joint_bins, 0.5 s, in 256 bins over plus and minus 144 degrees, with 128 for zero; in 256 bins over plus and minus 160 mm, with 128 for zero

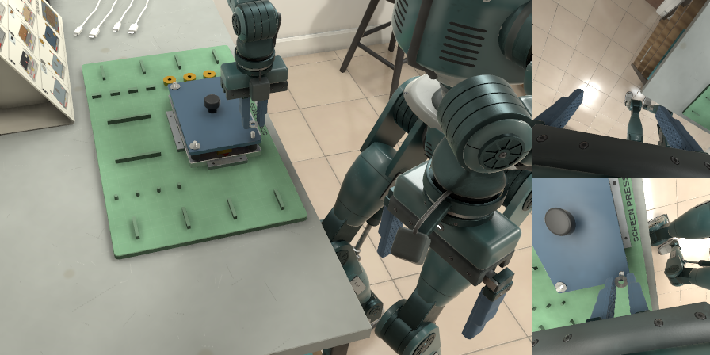R joints 91 57 -105 132 -99 79 4, 324 -199 89, 0 0 -100, -95 32 0, 18. L joints 123 53 -109 83 -72 101 -152, 488 343 319, 0 0 -100, 0 -100 0, 110. Torso joints 385. Base. Camera 864 553 842, -44 -57 -70, -81 58 3

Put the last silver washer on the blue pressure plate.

126 127 127 127 125 127 128 0 128 128 128 128 128 128 128 255 128 128 128 128
